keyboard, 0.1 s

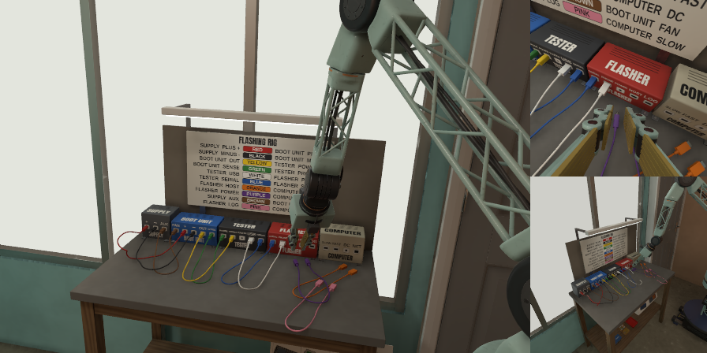R 139 604 1249, -9 82 57, 99 0 16, 23. Camera 694, 1 28 96, 100 -4 0

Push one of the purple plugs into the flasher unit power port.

-
